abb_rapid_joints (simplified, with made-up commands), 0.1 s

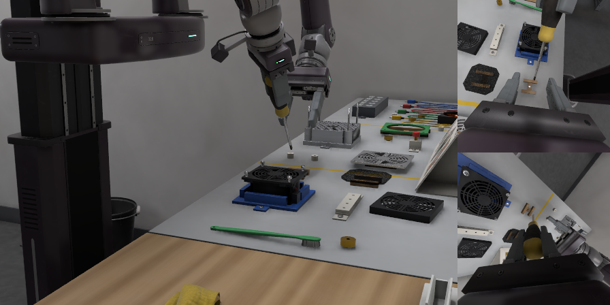R joints -14 1 74 79 66 37 -88, 363 13 1011, -1 57 -82, -69 59 42, 30. L joints 16 33 52 87 67 45 10, 371 125 942, 1 -67 -74, -100 0 -1, 55. Torso joints 835. Base. Camera 731 -1068 1163, -39 89 -23, 92 40 0
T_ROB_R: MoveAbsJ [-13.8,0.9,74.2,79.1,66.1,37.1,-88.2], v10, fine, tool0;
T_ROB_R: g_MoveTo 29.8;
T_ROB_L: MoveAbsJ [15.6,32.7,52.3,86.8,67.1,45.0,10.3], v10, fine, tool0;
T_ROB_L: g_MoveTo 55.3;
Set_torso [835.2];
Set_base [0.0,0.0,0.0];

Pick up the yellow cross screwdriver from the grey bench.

T_ROB_R: MoveAbsJ [-16.4,-5.1,73.6,81.0,54.2,35.1,-99.1], v300, fine, tool0;
T_ROB_R: g_MoveTo 0.0;
T_ROB_L: MoveAbsJ [15.8,32.8,52.0,86.8,66.5,44.9,10.8], v40, fine, tool0;
